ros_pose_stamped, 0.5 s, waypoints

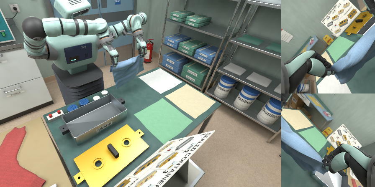R 474 70 1086, 0 1 -100, 100 -1 0, 0, tips 11 32 103, 18 41 105, 3 46 103. L 475 267 1088, 1 0 -100, -100 0 -1, 0, tips 13 -32 105, 17 -42 105, 3 -40 106. Base. Camera 1123 -320 1517, -56 52 -65, 64 76 6
right_pose: {position: {x: 0.4737, y: 0.0702, z: 1.0860}, orientation: {x: -0.712, y: -0.703, z: -0.003, w: 0.002}}
right_gripper: {position: 0.0000}
right_thumb: {thumb_x: 0.0111, thumb_y: 0.0320, thumb_z: 0.1035}
right_index: {index_x: 0.0184, index_y: 0.0411, index_z: 0.1052}
right_middle: {middle_x: 0.0032, middle_y: 0.0455, middle_z: 0.1033}
left_pose: {position: {x: 0.4748, y: 0.2674, z: 1.0878}, orientation: {x: -0.706, y: 0.708, z: -0.004, w: 0.002}}
left_gripper: {position: 0.0000}
left_thumb: {thumb_x: 0.0127, thumb_y: -0.0315, thumb_z: 0.1055}
left_index: {index_x: 0.0169, index_y: -0.0419, index_z: 0.1054}
left_middle: {middle_x: 0.0031, middle_y: -0.0404, middle_z: 0.1058}
base: {forward: 0.0000, left: 0.0000, turn_left: 0.000}

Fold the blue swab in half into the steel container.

right_pose: {position: {x: 0.4737, y: 0.0702, z: 1.0858}, orientation: {x: -0.712, y: -0.702, z: -0.003, w: 0.002}}
right_thumb: {thumb_x: 0.0144, thumb_y: 0.0449, thumb_z: 0.0987}
right_index: {index_x: 0.0160, index_y: 0.0284, index_z: 0.0991}
right_middle: {middle_x: 0.0033, middle_y: 0.0446, middle_z: 0.1028}
left_pose: {position: {x: 0.4747, y: 0.2674, z: 1.0877}, orientation: {x: -0.706, y: 0.708, z: -0.004, w: 0.002}}
left_thumb: {thumb_x: 0.0143, thumb_y: -0.0494, thumb_z: 0.0988}
left_index: {index_x: 0.0161, index_y: -0.0300, index_z: 0.1003}
left_middle: {middle_x: 0.0034, middle_y: -0.0359, middle_z: 0.1034}
base: {forward: -0.0001, left: 0.0001, turn_left: 0.000}
